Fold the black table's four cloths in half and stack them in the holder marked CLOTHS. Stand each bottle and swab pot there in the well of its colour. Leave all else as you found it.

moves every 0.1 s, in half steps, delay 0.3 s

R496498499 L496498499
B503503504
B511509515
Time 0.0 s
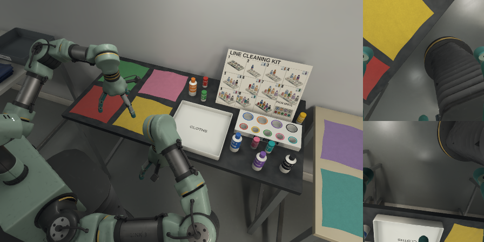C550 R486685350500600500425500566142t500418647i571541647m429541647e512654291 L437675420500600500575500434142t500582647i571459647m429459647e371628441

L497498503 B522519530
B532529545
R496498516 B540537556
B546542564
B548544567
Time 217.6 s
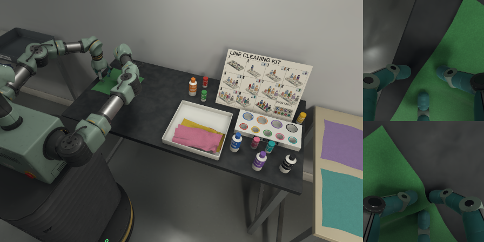C550 R429732516509600502507501400023t500482646i515509646m480512645e443670446 L379732537496600508583499555042t500529646i525486647m476486646e327660488

Lt500499500i498501500m502504500
Lt500496499i495503499m505505499
Lt500500501i501499501m500503501
L500502500t500499500i499501500m501503500
L503502503t500499501i500500501m497501501
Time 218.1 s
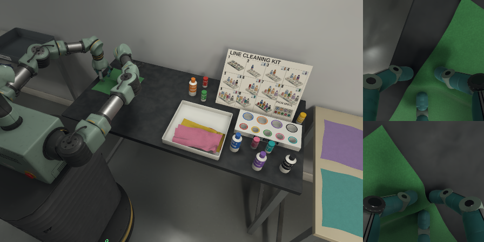C550 R429732516509600502507501400023t500482646i515509646m480512645e443670446 L380732538496600507583499555036t500526646i521488646m477484646e329661488

L507504505t500498500i498501500m501503500
Lt500495498i494504497m505506498
Lt500501500i501500500m498502500
Lt500497499i497502499m502505499
Lt500501501i502498502m496501501
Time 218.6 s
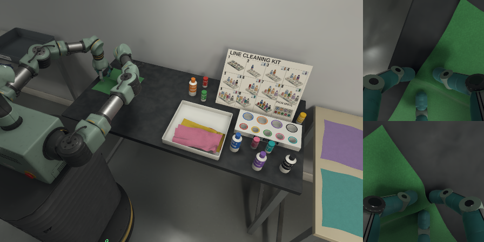C550 R429732516509600502507501400023t500482646i515509646m481512645e443670446 L380732539496600507583499556033t500523646i519489646m477483646e330661488

Lt500499500i498501500m501504500
Lt500497499i495502498m504506499
hold
Lt500501501i503498501m499503502
Lm500503502
L498500499i503498502m497501501
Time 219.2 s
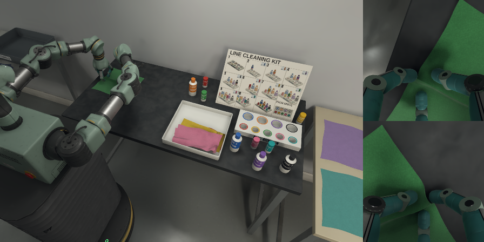C550 R429732516509600502507501400023t500482646i515509646m481512645e443670446 L381733539496600507583499555026t500520645i515491645m480485645e331662487

Lt500497499i496503499m501504499
Rt500502500i498499499m500499500 L500502500t500493497i491506496m505506497
R500500500t500505499i494497498m504497499 L502502501t500493497i491506496m506506497
R500502504t500507498i492495496m507495498 L503500503t500495498i493504497m506505498
R500502506i493496497 L506498502m504503499
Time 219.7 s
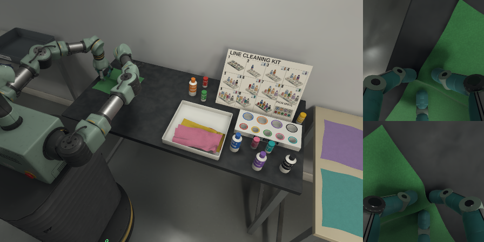C550 R429732516509600502507501400023t500482646i515509646m481512645e443670446 L381733539496600507583499555026t500520646i516491646m480486645e331662487

R500500506t500504498i495497497m506496498 L506498502t500498500
R500500504t500503499i496498499m504497498 L506498500t500498500i498501500m502501500
R500498504m503497499 L504498500t500498500m502501500
R499498504 L504498500t500498500i498501500
R499496504t500502499 L504498500t500498500i498501500m502501500
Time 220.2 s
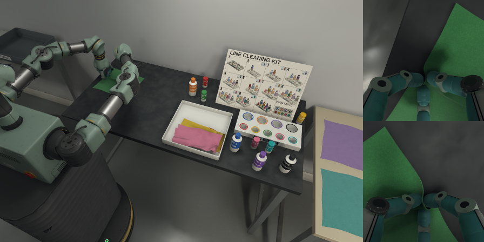C550 R429733517509600502507501400007t500489644i507504642m487509643e441670447 L382733540496600508583499555009t500514644i508495642m487493643e333663487

R499498504t500503499i497498499m502499500 Lt500498500
R499498502 L503498499t500498500i498502500m502501500
Lt500497499i497502499
Rt500503499m502499499 Lm502501499
R499498497i497497498 Lt500497499m503502499
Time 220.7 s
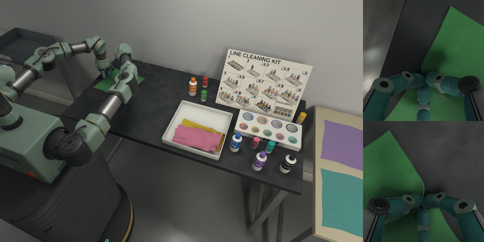C550 R429733519509600502507501400004t500490644i506504643m489507643e439670448 L383733541496600508583499555005t500511644i506496643m489494643e335664486

Li497502499
Rt500503499m502498499
Lt500497499
Li496503498
Rt500503499
Rm503498499 Lm503502499
hold
Ri496496498 Lt500496499
Rt500504499
R498498495
Li495503497m504502498
R498500495t500504498m503498499 Lt500496498
hold
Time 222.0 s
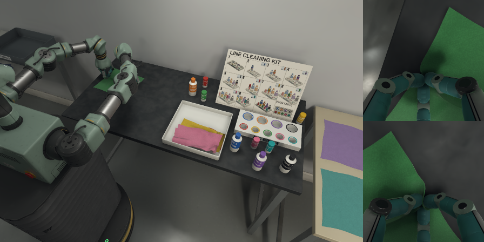C550 R429733519509600502507501400003t500491645i506505644m489506643e438670448 L383733541496600508583499555003t500510645i505496644m490494644e336664486

hold
Rt500506497i493494496m505497497 Lt500494497i493505496m506504497
Rt500511495i488491492m511493494 Lt500490495i488508492m512507493
Rt500512494i487491491m512493493 Lt500489494i487508491m513507492
Ri487491491m512493493 Li487508491m513507492
Rm512493493 Lt500489494
Ri487490491
Lm513507492
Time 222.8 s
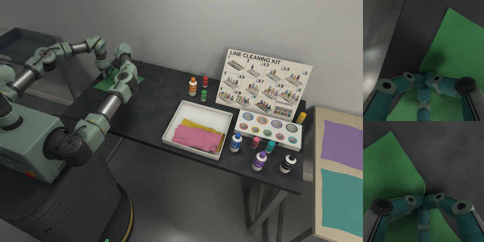C550 R429733519509600502507501400002t500492645i505505644m490506643e439670448 L383733541496600508583499555001t500509645i504496643m491495643e336664486

hold
Rt500512494
R500498496
R498492495 L496492494
R498486493i486490490 L497484492
R497478492t500512493m513492492 L495476492
R497470490 L495468490
R497464490 L495464490
R498462489 L495462490
R497462490 L495462490
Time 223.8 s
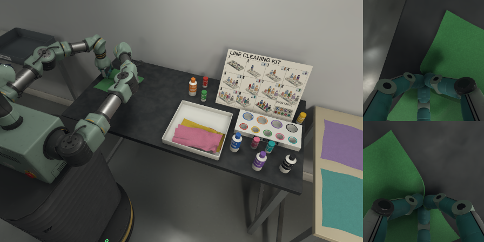C550 R428731518509600502507501400001t500492645i505505644m490506644e439669448 L383731541496600508583499555000t500508644i504497643m491495643e336663486

R497464490 L495466490
R499468491 L495468490
R498472493 L497472492
R498480493
L498488495
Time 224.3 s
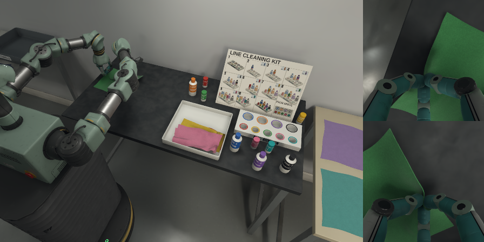C550 R428725517509600502507501400001t500492645i505505644m491506644e440665447 L383725540496600508583499555000t500508644i504497643m491495643e334658486

hold
hold
hold
hold
hold
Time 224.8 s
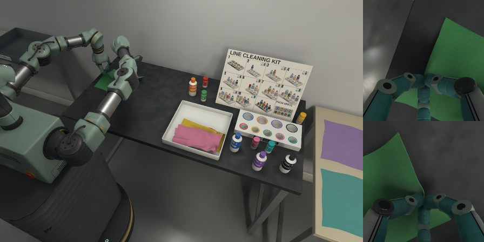C550 R428722517509600502507501400001t500492645i505505644m490506644e440663447 L382722539496600508583499555000t500508644i503497643m491495643e333656486

hold
hold
hold
hold
L498498495
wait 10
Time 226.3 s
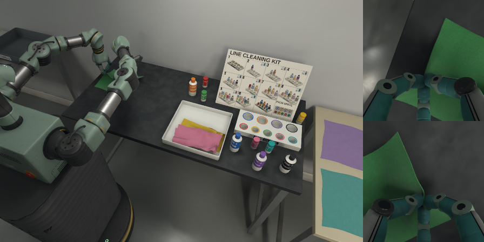C550 R428722517509600502507501400001t500492645i505505644m491506644e440663447 L382722539496600508583499555000t500508644i503497643m491495644e333656486

Lt500489494
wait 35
R500488496500498500500 L497488490500498500500
R498478493 L496480488500496500500
R499468491500496500500 L495468481500494500500
R498460489498494499500 L493462478500494500500
R499456487497492501500 L492456476497492501500
R499450487497490501500 L490454475497492501500
R499448485499490502500 L492450471497490501500
R498446482499490502500 L491448469500490500500
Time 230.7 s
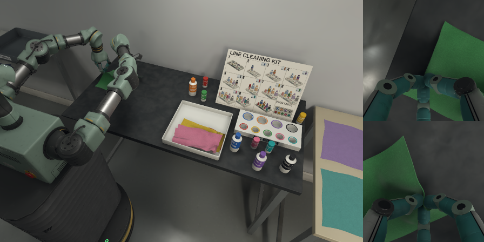C550 R428718516509600502509501400001t500492645i505505644m490506644e441660446 L382719537496600508582499557000t500508644i502497643m491495644e332653485

R496446477497492501500e501476492 L491446467500492500500
R494446472e505478491 L488448463497494501500
R492450465 L488450459
R492454460497498501500 L489452457497496501500
R489456457 L487454455497498501500
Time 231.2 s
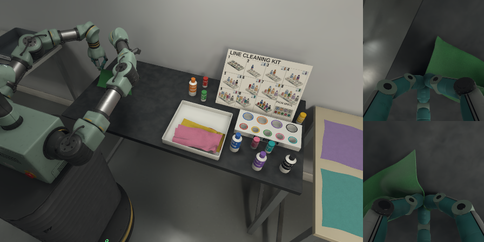C550 R428709514508600501515500401001t500492645i505505644m491506644e441654445 L381709533495600507578500562000t500508644i502497643m491495644e328646484

R489458455 L487456455
R489458457497500501500 L487456456497500501500
R488462459 L489460457497500501500
R489464462 L488462459
R490468464497500501500 L489466462496500500500
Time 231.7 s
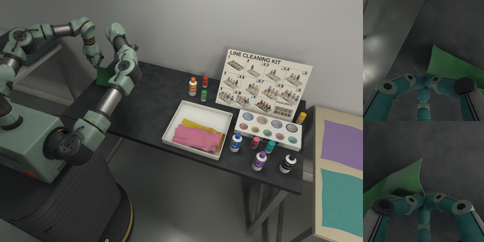C550 R426700507507600500517499401001t500492645i505505644m491506644e446649441 L379700525494600505577501564000t500508644i502497643m491495644e323638483

R491470469 L491468467
R494474472497500501500 L492474471
R495482481 L495482481
L496488488
hold
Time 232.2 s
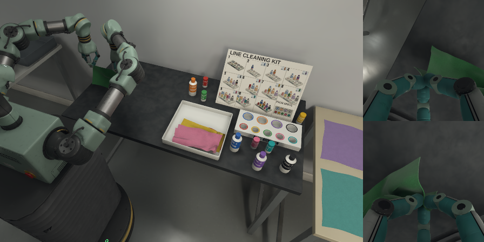C550 R424694500507600498517497401001t500492645i505505644m491506644e450644437 L377694518494600503577503564000t500508644i502497643m491495644e319632481

hold
hold
hold
hold
hold
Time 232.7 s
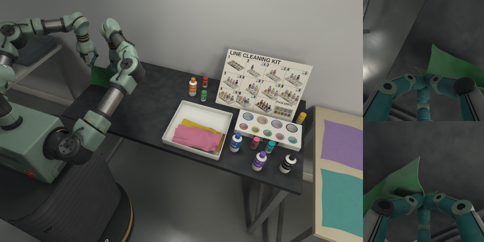C550 R424692498506600498517497401001t500492645i505505644m491506644e450643436 L376692515494600503577503564000t500508644i502497643m491494644e317631480

hold
hold
hold
hold
hold
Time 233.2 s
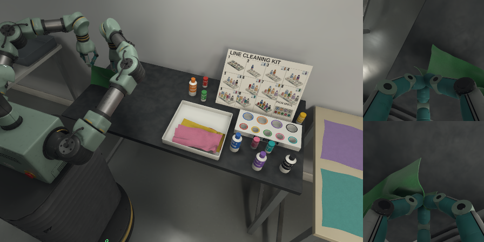C550 R424692498506600498517497401001t500492645i505505644m491506644e450643436 L376691515494600503577503564000t500508644i502497643m491494644e317630480

hold
hold
hold
hold
hold
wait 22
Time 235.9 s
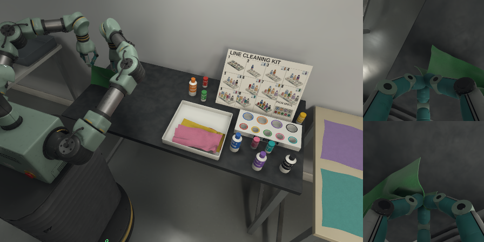C550 R424692498506600498517497401001t500492645i505505644m491506644e450643436 L376691515494600503577503564000t500508644i502497643m491494644e317631480

hold
hold
hold
hold
hold
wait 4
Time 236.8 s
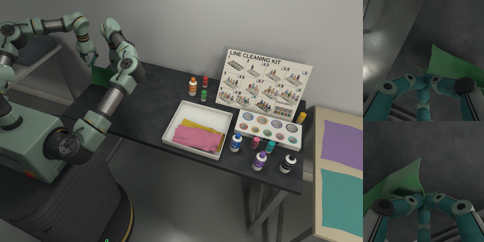C550 R424692498506600498517497401001t500492645i505505644m491506644e450643436 L376691515494600503577503564000t500508644i502497643m491494644e317631480

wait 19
Li489508492
hold
B500498500
B500493500
B499486500
B499478500
B498470501
B498462501
B497455501
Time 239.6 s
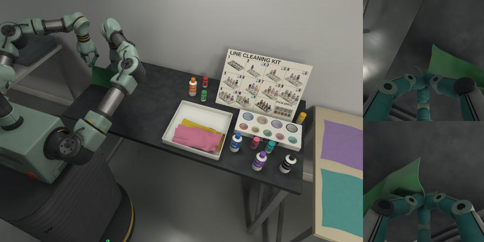C550 R425692497507600497517496401001t500492645i505505644m491506644e453643435 L378692515494600502577503564000t500508644i502497643m491494644e320631479

B497449500
B497443500
B497438500
B496433501
B496430501
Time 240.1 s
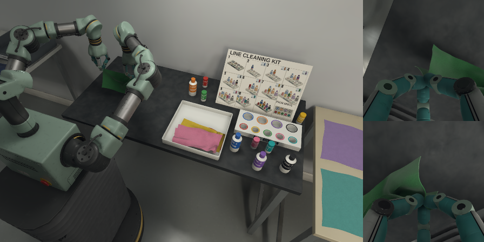C550 R443692489506600498517496402001t500492645i505505644m491506644e471643427 L396692507494600502577503564000t500508644i502497643m491494644e338630471

B496427501
B496425501
B495423501
L499498497 B495422501
B495422501
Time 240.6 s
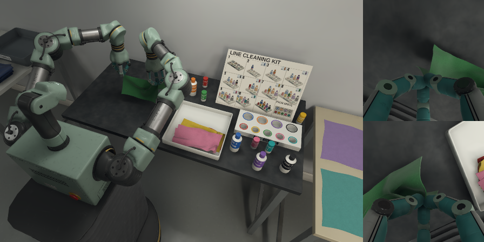C550 R471692477506600498517496402001t500492645i505505644m491506644e501643414 L423691495494600502577503564000t500508644i502497643m491494644e368630457

B496424501
B496426500
B496429500
B496433501
B497437501
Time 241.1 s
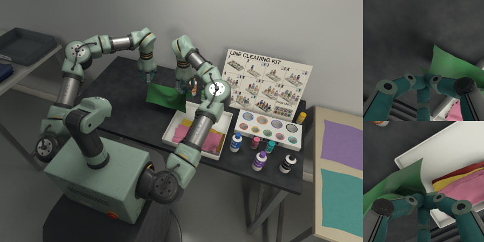C550 R510692460506600498518497402001t500492645i505505644m491506644e537643399 L462691477494600503576503564000t500508644i502497643m491494644e403631442

B497442501
B497448500
B497454500
B498461500
B498468501
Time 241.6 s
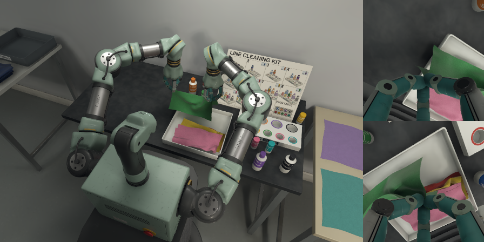C550 R540692447506600498518497402001t500492645i505505644m491506644e567643386 L493691464494600503576503565000t500508644i502497643m491494644e434631429

L496498499500500500500 B498476501
B499484500
B500492500
hold
hold
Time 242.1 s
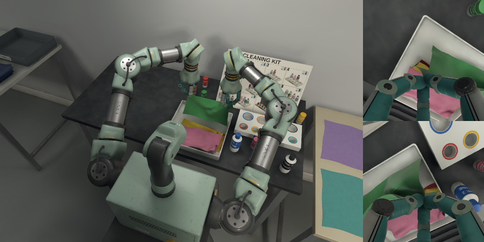C550 R558692440506600498518497402001t500492645i505505644m491506644e584643379 L510692457493600503576503565000t500508644i502497643m491494644e451631421

hold
hold
hold
hold
hold
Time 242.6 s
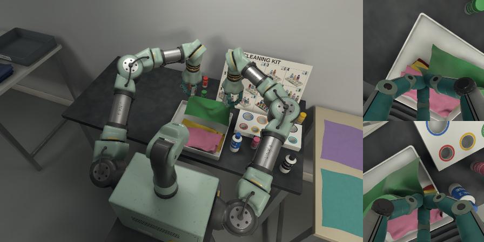C550 R559692440506600498518496402001t500492645i505505644m491506644e586643378 L511692457493600502576503565000t500508644i502497643m491494644e453630420

hold
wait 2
R498500499504500500500 L497500501504500500500
R497502503508500497500 L496504505508502497500
R496506505513500494500 L495506509513502494500
R495508507515500493500 L496508509515502493500
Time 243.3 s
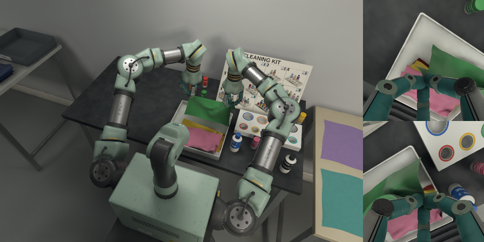C550 R559692440506600498518497402001t500492645i505505644m491506644e586643378 L511692456493600502576503565000t500508644i502497643m491494644e453630420

R495510509518500492500 L496510511517502494500
R494510510520500493500 L496510511520502493500
R495512513522500493500 L495512513522504493500
R495512513523500491500 L496512516523504491500
R495514513524500492500 L496514516523504490500
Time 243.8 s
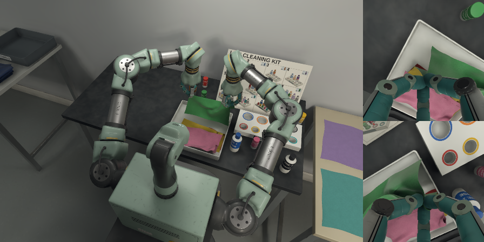C550 R559693441510599505518503402001t500492645i505505644m491506644e588644378 L511693459496599510577496564000t500508644i502497643m491494644e450631421

R493514512524500492500 L495514518523504490500
R491518512527500491500 L494520515525504490500
R492524510525500490500 L496524511525504490500
R493532502525500490500 L494532504525502490500
R494536493523498491500 L494534493523502491500
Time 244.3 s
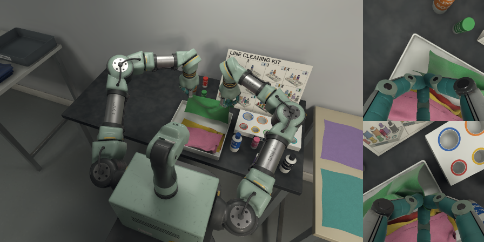C550 R558696445515597520518517403001t500492645i505505644m491506644e591647377 L510696462502597525578483561000t500508644i502497643m491494644e443632422

R491534479517498494500 L490532481517502494500
R487526467 L489526468510502495500
R484516458505500498500 L484516458
R483510450 L481510450
R481506448500500500500 L480506447
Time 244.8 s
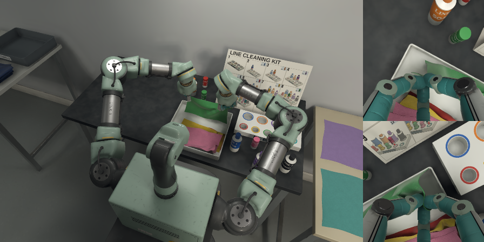C550 R556702446520591535520531407001t500492645i505505644m491506644e595652376 L509702464508591540577469555000t500508644i502497643m491495644e437635423

R481506448 L480506447
R481508450497500501500 L481508450497498501500
R482510452495500502500 L482510452
R483510455 L483512455495500502500
R484512458495500502500 L484512458495500502500
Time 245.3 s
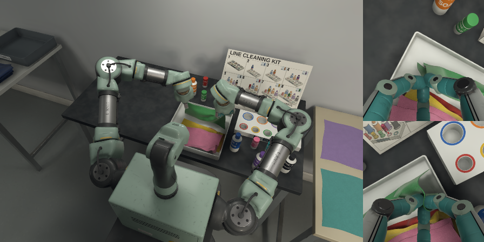C550 R553705437521590537521533408001t500492645i505505644m491506644e598653374 L506705455510590542577467554000t500508644i502497643m491494644e433634423

R483510459495500502500 L485510460495500502500
R485510462 L485508462
R487508467496502500500 L488508465497500501500
R490506470 L488506470497500501500
R493504480 L493504480497500501500
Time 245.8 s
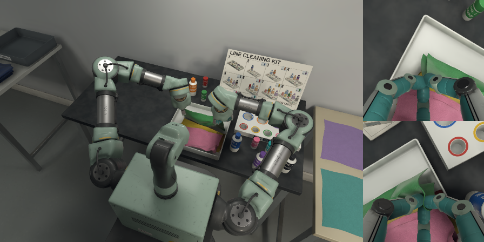C550 R550707429520592535520531407001t500492645i505505644m491506644e599653373 L503707447508592539577469555000t500508644i502497643m491494644e430634422

R496500488497500501500
hold
hold
hold
hold
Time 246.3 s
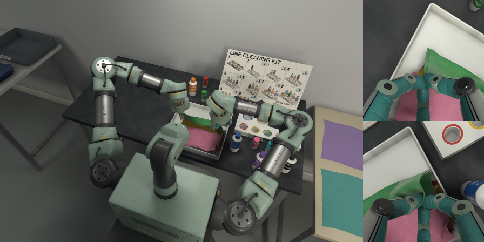C550 R548709424520592533519529406001t500492645i505505644m491506644e599653373 L501709442508592538578471556000t500508644i502497643m491494644e429634422

hold
hold
L503496499
hold
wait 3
R498500495 L497502492
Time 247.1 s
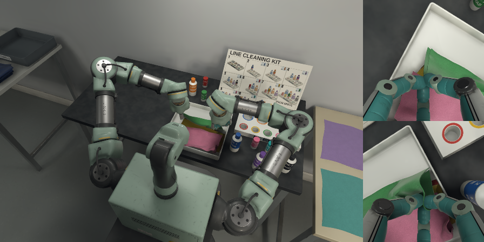C550 R548709424519593532520528406001t500492645i505505644m491506644e599654373 L501709442507592537578471556000t500508644i502497643m491494644e429634422

R495502490 L494506487497500501500
R494506483497500501500 L493510480
R493508480 L491512477495500502500
R492510476495500502500 L491512473
R490512475 L489514472495500502500
R489514472495500502500 L488516470495500502500
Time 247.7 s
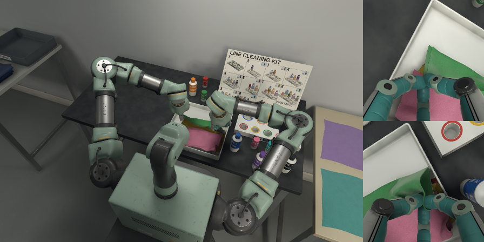C550 R547710422519593532519528406001t500492645i505505644m491506644e599654373 L501710440507593536578472556000t500508644i502497643m491494644e429634422

R490516470495500502500 L489518468493498502500
R489516468493500502500 L488518465493498502500
R489516468493502502500 L488520465493498502500
R489516468492502503500 L488520465492500503500
R487518467492500503500 L486522465492500503500e503506503
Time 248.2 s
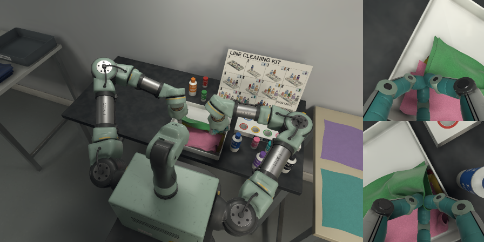C550 R546713417518594529519525405001t500492645i505505644m491506644e600656373 L499714435506594533578475558000t500508644i502497643m491494644e429636423

R488518470492500503500 L486520465492500503500e503506503
R488518470492500503500e500524504 L486520465492500503500
R488518470492500503500e500524504 L488520465492500503500
R488516470492500503500e500526504 L488520465492500503500
R490514470492500503500 L489518468492498503500
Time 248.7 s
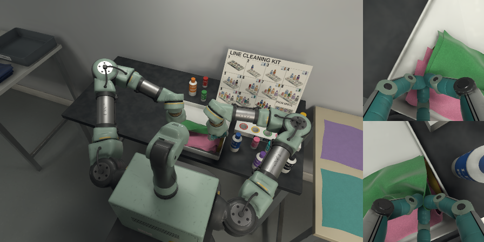C550 R543717412516596524518521404001t500492645i505505644m491506644e600658374 L496718428504596528578479559000t500508644i502497643m491494644e429637424

R490514470490502503500 L488516470492498503500
R491512473490502503500 L490514470492498503500
R490512475492502503500 L491514473492500503500
R491510479492500503500 L492512476492500503500
R493508480 L493510480493500502500
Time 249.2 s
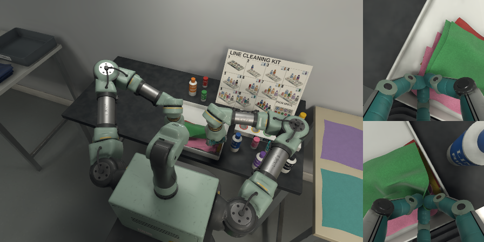C550 R541720406514597518517516403001t500492645i505505644m491506644e600662375 L494722422502597523578484561000t500508644i502497643m491494644e429639425

L495506485
R497502490497500501500
hold
hold
L499498497
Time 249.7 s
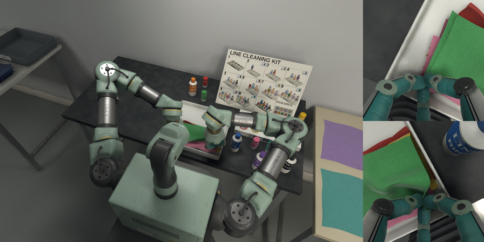C550 R540722402513598514517512402001t500492645i505505644m491506644e600664375 L492725418500598519578488561000t500508644i502497643m491494644e430641425

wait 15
Rt500511494i487490491m512492493
Rt500504496i494494495m506496496 Lt500496497i497504496m506504496
Rt500493500i506502500m496501501 Lt500508501i509497502m496498501
Rt500486502i514506503m490505503 Lt500514502i517492504m490494503
Rt500486502i515508503m489507503 Lt500515502i518491504m488493503
Lt500510502i512493503m491495503
